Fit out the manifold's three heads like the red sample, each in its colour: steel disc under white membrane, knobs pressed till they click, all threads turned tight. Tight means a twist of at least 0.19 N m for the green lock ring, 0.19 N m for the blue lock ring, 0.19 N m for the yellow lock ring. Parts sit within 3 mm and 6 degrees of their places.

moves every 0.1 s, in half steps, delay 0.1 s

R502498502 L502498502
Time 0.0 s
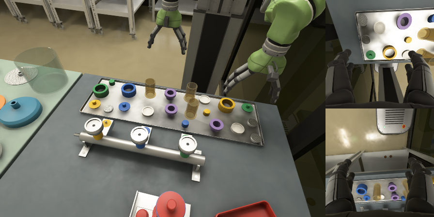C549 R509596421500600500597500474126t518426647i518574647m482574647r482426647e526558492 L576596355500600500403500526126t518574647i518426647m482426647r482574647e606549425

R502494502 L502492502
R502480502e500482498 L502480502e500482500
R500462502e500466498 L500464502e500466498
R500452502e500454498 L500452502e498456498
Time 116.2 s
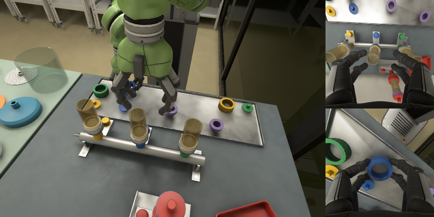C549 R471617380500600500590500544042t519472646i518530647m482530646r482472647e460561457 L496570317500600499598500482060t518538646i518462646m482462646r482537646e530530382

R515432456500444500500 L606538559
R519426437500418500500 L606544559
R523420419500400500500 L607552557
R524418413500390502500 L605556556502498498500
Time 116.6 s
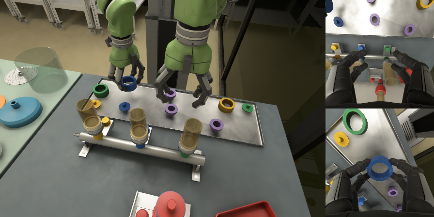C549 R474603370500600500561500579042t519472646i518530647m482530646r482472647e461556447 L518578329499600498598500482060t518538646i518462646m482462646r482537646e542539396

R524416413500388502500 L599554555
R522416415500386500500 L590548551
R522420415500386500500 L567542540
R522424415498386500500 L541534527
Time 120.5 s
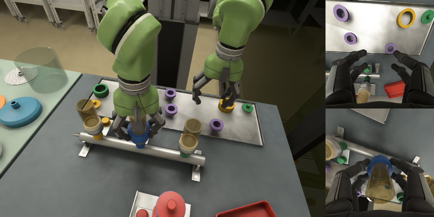C549 R489593313500600499400500495042t519472646i518530647m482529646r482472647e473529390 L541592342500600500599500483060t518538646i518462646m482462646r482538646e554551415

R499502504500610500500
R499502504500618498500
R499502506500620498500
R499500506502620500500e500512498 Le501470506
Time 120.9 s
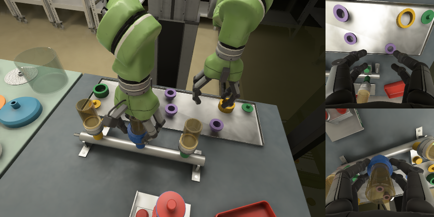C549 R489593313500600499418500558042t519472646i518530647m482529646r482472647e474532390 L541592342500600500599500483060t518538646i518462646m482462646r482538646e554551415

R501500504502618500500i501483495m501485496r501517495
R501500506500618498500
R501500506498620498500
R499500506500620500500
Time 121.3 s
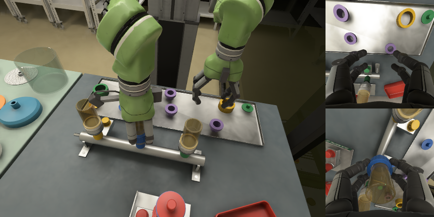C549 R489594313500600500490500599042t519471646i518529646m482528646r482471647e474534389 L541592342500600500599500483060t518538646i518462646m482462646r482538646e554548416

R499500504502620500500
R499500504500620500500
R499500506500620500500
R499500506500618498500
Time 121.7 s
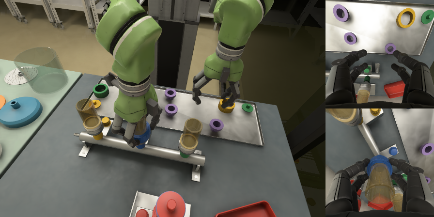C549 R489594313499600500569500572042t519471646i518529646m482528646r482471647e474536389 L541592342500600500599500483060t518538646i518462646m482462646r482537646e554548416

R499500506500618498500i501484495m501486496r501518495
R501500506500620500500i501484495m501485496r501518495
R501500506500620500500i501484495m501485496r501518495
R501500506500620500500i501484495m501485496r501518495
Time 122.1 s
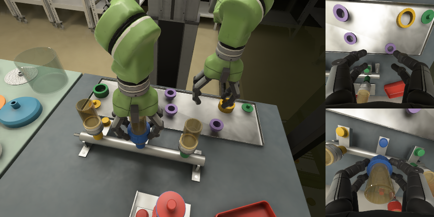C549 R489594313500600500599500485042t519471646i518529646m482528646r482471647e474538389 L541592342500600500599500483060t518538646i518462646m482462646r482538646e554548416

R501498506500618500500i501484496m501485496r501518495
R501498506500618500500i501483496m501485496r501518495
R501498506498618498500i501483496m501485496r501517495
R501498506498620498500t499511497i501483495m501485496r501517495
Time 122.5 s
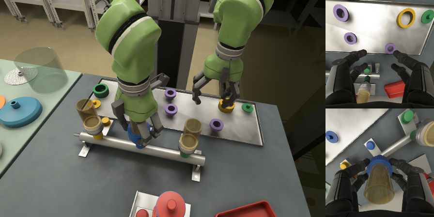C549 R489594313500600500554500416042t519471646i518529646m482529646r482471646e473540389 L541592342500600500599500483060t518538646i518462646m482462646r482538646e554548416

R501498506500616500500i501483495m501485496r501517495
R501498504500598500500i502483495m502484496r502517495
R501498504500574500500i502482496m502484496r502516496
R501498504500542500500i502482496m502484496r502516496
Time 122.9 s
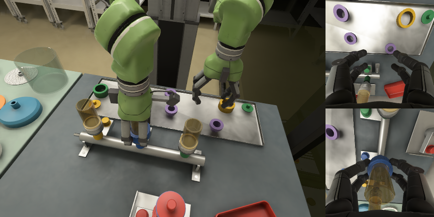C549 R489594313500600500487500401042t519472646i518530646m482529646r482472646e473540389 L541592342500600500599500483060t518538646i518462646m482462646r482538646e554548416

Ri502482496m502484496r502516496
Ri502482495m502484496r502516495
Ri502482495m502484496r502516495
Rt499508498i501487497m501488497r501512497
R501498504500498500500t500503499i500495499m500496499r500504499
R501498504500496500500t500499500i500501500m500501500r500499500
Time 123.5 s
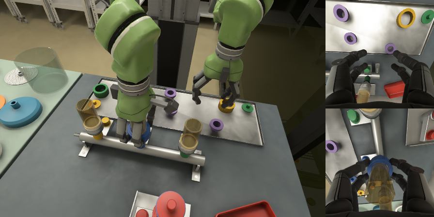C549 R489594313500600500469500405043t519472646i518530646m482530646r482472646e474540389 L541592342500600500599500483060t518538646i518462646m482462646r482538646e554548416

R501498504500492500500t500498500i500501500m500501500
R501498504500486500500t500498500i500501500m500501500r500498500
R500498502500466500500t500497500i500501500m500502500r500497500
R500498502500442500500t500495500i500504500m500504500r500493500
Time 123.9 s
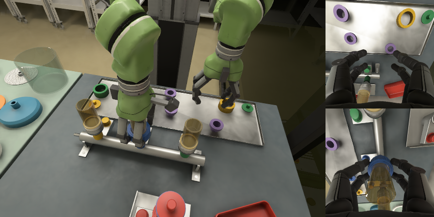C549 R489594314500600500476500403047t519470646i518533646m482532646r482470646e474540389 L541592342500600500599500483060t518538646i518462646m482462646r482538646e554548416

R500498502500414500500i500504500m500504500r500494500
R499498504500392500500i500503500m500504500r500496500
R499498504500382500500m500501500
R500498502500378500500t500499500
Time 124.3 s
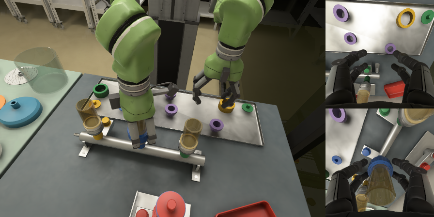C549 R489594314500600500540500408055t519465646i518536646m482536646r482465646e474540389 L541592342500600500599500483060t518538646i518462646m482462646r482537646e554548416

R500498502500378500500t500499500
R500496502500380500500t500499500
R497498504500380500500t500499501
R497498504500380500500
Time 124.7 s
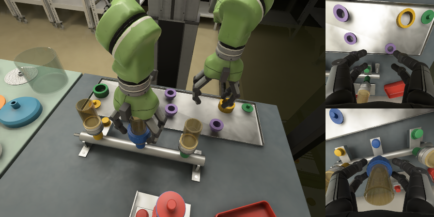C549 R489594313500600500596500472056t519464646i518536646m482536646r482464646e474539389 L541592342500600500599500483060t518538646i518462646m482462646r482538646e554548416

R497498504500380500500
R499500504500378500500
R500498502500380500500
R500498502500380500500
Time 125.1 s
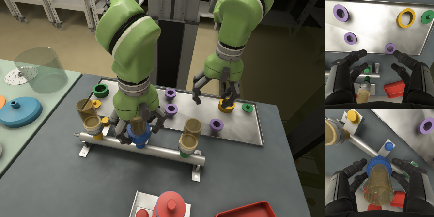C549 R489594314500600501583500555056t519464647i518536646m482536646r482464646e473537389 L541592342500600500599500483060t518538646i518462646m482462646r482538646e554548416

R500498502498380500500
R499498504500378500500
R499498504500378500500
R500496502500380500500
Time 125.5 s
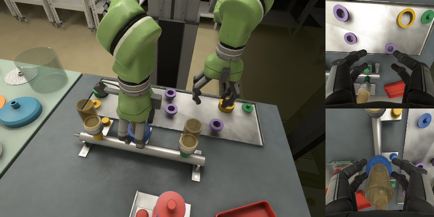C549 R489594313500600501500499600056t519464647i518536646m482536646r482464646e474535389 L541592342500600500599500483060t518538646i518462646m482462646r482538646e554548416

R499498504500380500500
R499498504500380500500
R499500504500380500500
R498498502498382500500
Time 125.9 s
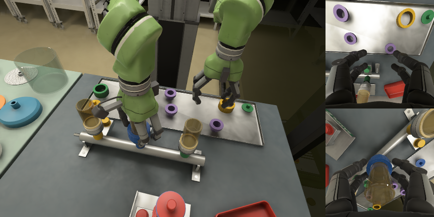C549 R489594314499600500424499565056t519464647i518536646m482536646r482464646e474533389 L541592342500600500599500483060t518538646i518462646m482462646r482538646e554548416

R498498502500400500500
R497498504500426500500
R499498504500458498500
hold
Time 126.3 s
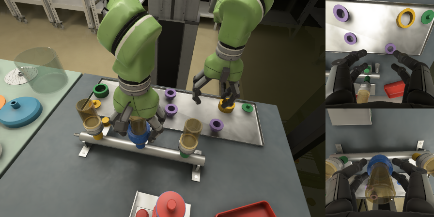C549 R489594314499600500401499517056t519464647i518536646m482536646r482464646e474531389 L541592342500600500599500483060t518538646i518462646m482462646r482537646e554548416

R500498502
hold
Rt500503500i500497500m500498500r500503500
Rt500505500i500495500m500495500r500505500
R499498504500504500500t500505500
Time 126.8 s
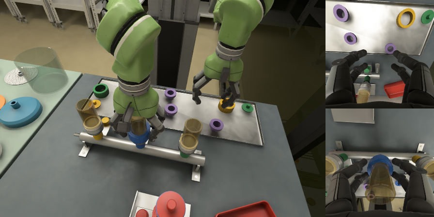C549 R489594313500600500401500514054t519465647i518535646m482535646r482465646e473531389 L541592342500600500599500483060t518538646i518462646m482462646r482537646e554548416

R497498504500508500500t500505500i500495500m500495500r500505500
R500498502500516500500t500505500i500501500m500496500r500505500
R500498502500538500500t500501500i500501500m500496500r500505500
R499498504500562500500i500499500m500500501r500501500
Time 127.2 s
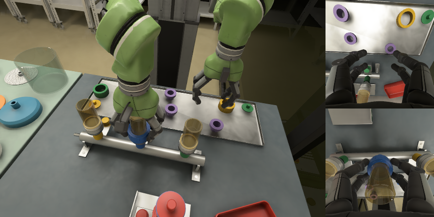C549 R489594313500600500403500523047t519470647i518533647m482531646r482471646e473531389 L541592342500600500599500483060t518538646i518462646m482462646r482538646e554548416

R497500504500588500500t500505499i500491499m500493499r500505499
R497500504500606502500t500511497i500484497m500487497r500511497
R497498504500614502500t500514496i500481495m500483495r500516495
R498498502500618500500m500486496
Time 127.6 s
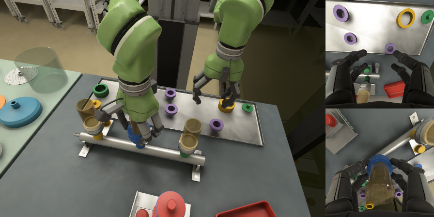C549 R489594313499600500437499578045t519469647i518530646m482528646r482472646e474533389 L541592342500600500599500483060t518538646i518462646m482462646r482538646e554548416

R497498504500618500500i500484496
R497498504500618500500
R497498505500618500500
R497498505500618500500
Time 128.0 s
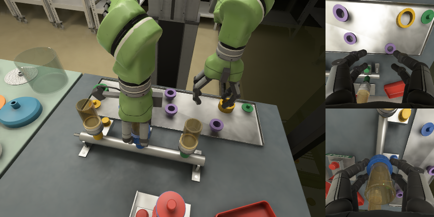C549 R490594313500600500517500599044t519470646i518530646m482527646r482472646e474535389 L541592341500600500599500483060t518538646i518462646m482462646r482538646e554548416

R497498505500618500500
R496498507500616500500
R498498508500616500500
R498498508500618500500
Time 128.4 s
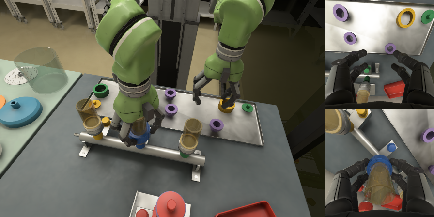C549 R489594313500600500590500544044t519470646i518530646m482527646r482472646e474538389 L541592341500600500599500483060t518538646i518462646m482462646r482538646e554548416

R498498508500618500500
R500498510500618500500
R500498510500618500500
R500498508500616498500
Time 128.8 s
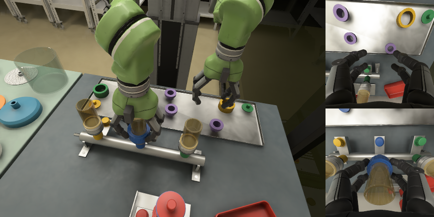C549 R489594313500600500596500471044t519470646i518530646m482528646r482472646e474539389 L541592341500600500599500483060t518538646i518462646m482462646r482538646e554548416

R502498509500616498500
R502498509500618500500
R502498509500618500500
R505498507500614498500
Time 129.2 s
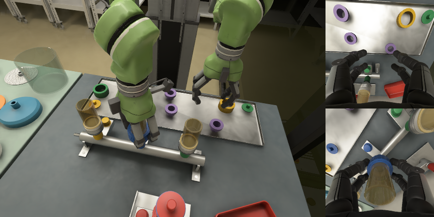C549 R489594313500600500542500409044t519471646i518531646m482528646r482473646e473540389 L541592342500600500599500483060t518538646i518462646m482462646r482538646e554548416

R505498505500596498500
R505496505500572500500
R505496505500540500500
hold
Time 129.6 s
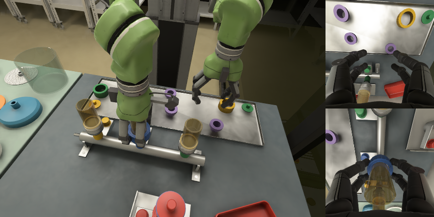C549 R489594313500600500481500402044t519471646i518531646m482528646r482473646e473541389 L541592342500600500599500483060t518538646i518462646m482462646r482538646e554548416

R504496503500502500500i500482495m500485496
hold
hold
Rt499509498i500487497m500489497r500511497
R504496503500496498500t500503499i500495499m500496499r500504499
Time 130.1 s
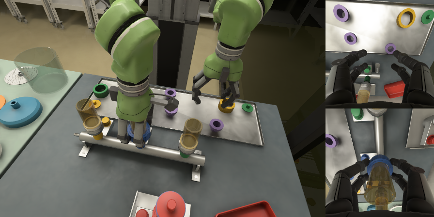C549 R489594313500600500478500402044t519471646i518531646m482528646r482473646e473541389 L541592342500600500599500483060t518538646i518462646m482462646r482538646e554548416

R504496503500492498500t500499500i500501500m500501500r500499500
R504496503500486500500t500499500i500501500m500501500r500499500
R505498503500466500500t500498500i500501500m500502500r500498500
R504498503500440500500t500498500i500502500m500502500r500498500
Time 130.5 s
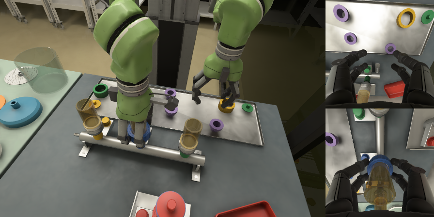C549 R489594313500600500483500402048t519469646i518533646m482530646r482471646e473541389 L541592342500600500599500483060t518538646i518462646m482462646r482538646e554548416

R503498505500412500500t500495500i500504500m500504500r500494500
R501498504500390500500m500505500r500493500
R500498502500382500500i500502500m500505500
R500498502500380500500r500497500
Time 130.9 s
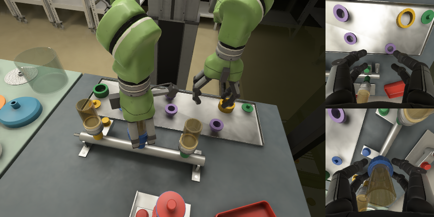C549 R489594314500600500539500408055t519465646i518536646m482534646r482466646e474540389 L541592342500600500599500483060t518538646i518462646m482462646r482538646e554548416

R499498504500380500500m500501500
R499498504500380500500m500499500
R498498502500382500500
R498498502500380500500t499500500
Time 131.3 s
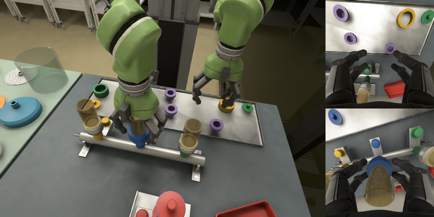C549 R489594314500600500598500480056t519464646i518536646m482537646r482464646e474539389 L541592342500600500599500483060t518538646i518462646m482462646r482538646e554548416

R499498504500380500500
R499498504500382500500
R499498504500382500500
R500498502500380500500
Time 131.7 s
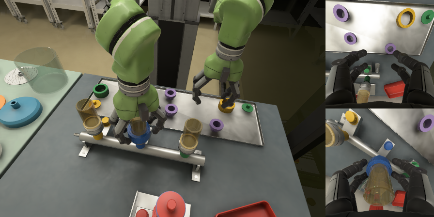C549 R489594314500600500585500552056t518464646i518536646m482536646r482464646e474538389 L541592342500600500599500483060t518538646i518462646m482462646r482538646e554548416

R500498502500380500500
R499498504500380500500
R499498504500382500500
R500498502498382500500
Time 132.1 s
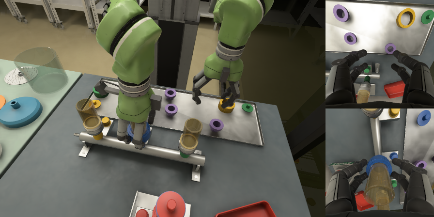C549 R489594314500600501516499599056t518464646i518536646m482536646r482464646e474536389 L541592342500600500599500483060t518538646i518462646m482462646r482538646e554548416

R498498502498382500500
R499498504500380500500
R499498504500380500500
R499498504500384500500
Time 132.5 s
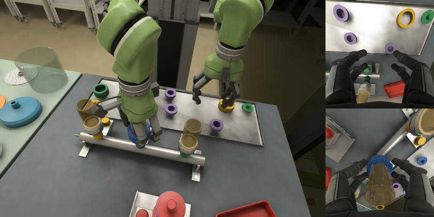C549 R489594314500600500428500569056t518464646i518536646m482536646r482464646e474533389 L541592342500600500599500483060t518538646i518462646m482462646r482538646e554548416

R497498504500402500500
R498498502500426500500
R500500502500460500500
R500498502500486500500
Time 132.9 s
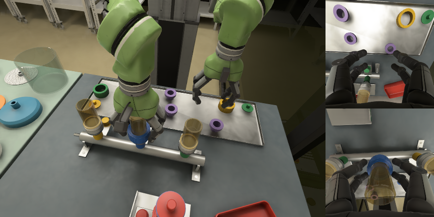C549 R489594313499600500401499517056t518464646i518536646m482536646r482464646e474532389 L541592342500600500599500483060t518538646i518462646m482462646r482537646e554548416

hold
hold
Rt500502500i500497500m500497500r500502500
R499498504498504500500t500505500i500495500m500495500r500505500
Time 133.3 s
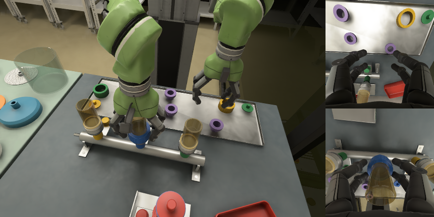C549 R489594313499600500401499511056t518464646i518536646m482536646r482464646e474531389 L541592342500600500599500483060t518538646i518462646m482462646r482538646e554548416

R499498504498508500500
R499500504500516500500t500505500i500495500m500495500
R499500504500538500500t500505500i500501500m500496500r500504500
R499500504500562500500t501500500i500501500m500495500r500504500
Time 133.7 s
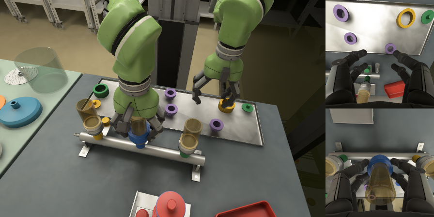C549 R489594313499600500403500525047t518469647i518532646m482531646r482468646e474532390 L541592342500600500599500483060t518538646i518462646m482462646r482538646e554548416

R499498504500588498500t500499500m500501500
R499498504500606500500m500501500r500504501
R498498502500616500500t500503500i500498500m500498500r500501500
R498498502500618500500t500508498i500491498m500490498r500507498
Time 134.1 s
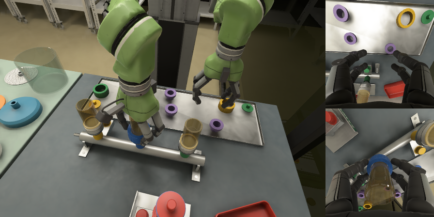C549 R490594314500600500434500575050t518467647i518534646m482531646r482471647e474534389 L541592342500600500599500483060t518538646i518462646m482462646r482538646e554548416

R496500501500620500500t500513497i500484497m500484496r500513496
R495500503500620500500t500514497i500484497m500484496r500516496
R495498505500618500500i500485497
R495498505500618500500
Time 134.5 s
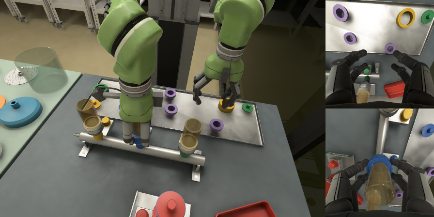C549 R490594313500600500514500599046t518469646i518530646m482527646r482472646e474536389 L541592341500600500599500483060t518538646i518462646m482462646r482538646e554548416

R495498505500618500500m500487497
R496498507500620500500
R496498507500620500500
R496498509500618500500
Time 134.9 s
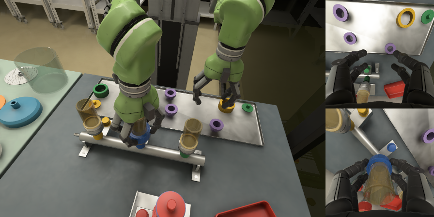C549 R489594313500600500589500545046t519469647i518530646m482527646r482472646e474538389 L541592341500600500599500483060t518538646i518462646m482462646r482538646e554548416

R498498510500618500500
R498498510500618498500
R500498510500618498500
R502498511500618498500
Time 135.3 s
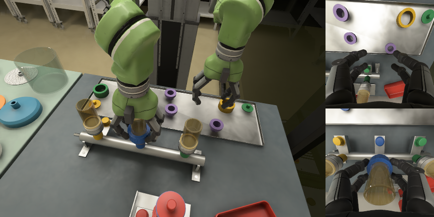C549 R489594312500600500596500473045t518469647i518531646m482527646r482473646e473539389 L541592341500600500599500483060t518538646i518462646m482462646r482538646e554548416

R502498511502618500500
R504498511502618500500
R504498509500620498500
R505498507500616498500i500484496m500484496r500513496
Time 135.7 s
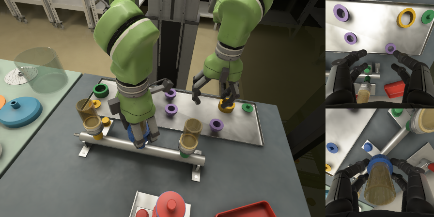C549 R488594313500600500543500410045t518470647i518531646m482528646r482473646e473540389 L541592342500600500599500483060t518538646i518462646m482462646r482537646e554548416

R507498507500596500500
R507498506500572500500
R505498503500542500500
R505498503
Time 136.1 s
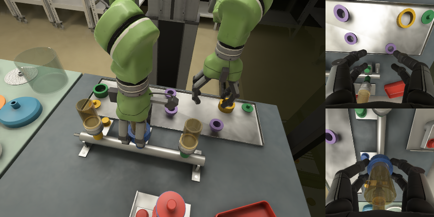C549 R488594313500600500479500402046t519470647i518532646m482528646r482474646e473541389 L541592342500600500599500483060t518538646i518462646m482462646r482538646e554548416

hold
hold
R502498502500500500500
hold
hold
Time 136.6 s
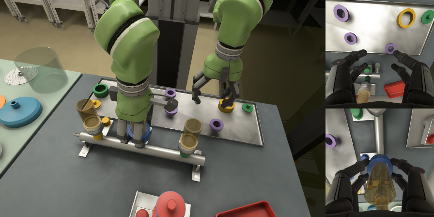C549 R488594313499600500477500403046t519470647i518532646m482528646r482474646e473541389 L541592342500600500599500483060t518538646i518462646m482462646r482538646e554548416

hold
R504498503500496498500t500507498i500490498m500491498r500508498 L502482502t500503500i500496500m500497500r500504500
R505498503500494498500t500501500i500498500m500498500r500501500 L501464504
R505498503500492498500t500499500i500501500m500501500r500499500 L503448505500502500500i500497500
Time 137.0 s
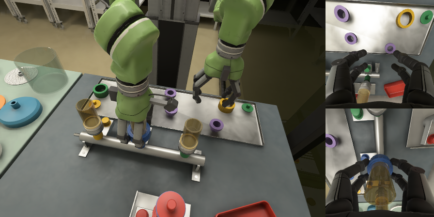C549 R488594313500600500478500402046t519470647i518532646m482528646r482473646e473541389 L541590342500600499599500483062t518539646i518461646m482461646r482539646e554547416

R505498503500486500500t500499500i500501500m500502500r500499500 L505442507
R505498503500466500500t500498500i500502500m500502500r500498500 L507438507500502500500
R505498503500440500500t500497500i500502500m500502500r500498500 L507438507500502500500
R504498503500410500500t500496500i500505500m500506500r500493500 L505446505
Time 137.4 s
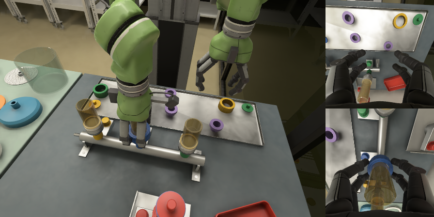C549 R489594313500600500502500400051t519467647i518534647m482532647r482470646e474540389 L542576343500600499598500481066t518541646i518459646m482460646r482541646e554538416

R502498502500390500500i500503500m500506500r500492500 L501458504
R499500504500380500500i500501500m500505500 L499474504
R498498502500378500500i500499500m500502500r500497500
R498498502500378500500m500499500r500500501
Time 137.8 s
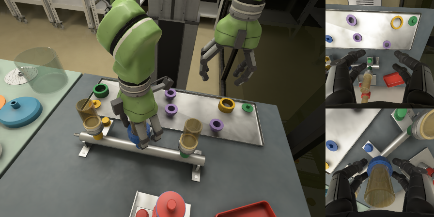C549 R489595314500600500567500426057t519464647i518537647m482537647r482463646e474540389 L542570343500600499598500481066t518541646i518459646m482460646r482541646e554534415

R500498502500378500500m500499500r500501500 L500500502
R499498504500380500500
R499498504500380500500
R498498502500378500500
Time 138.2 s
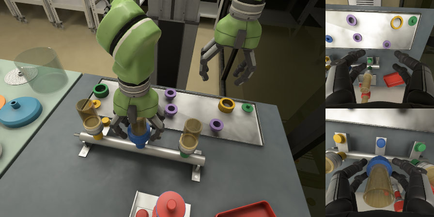C549 R489594313500600500600500503056t519464647i518536647m482536647r482464647e474539389 L542570343500600499598500481066t518541646i518459646m482460646r482541646e554534415

R497498504500378500500
R499498504500378500500
R499498504500378500500
R500498502500378500500
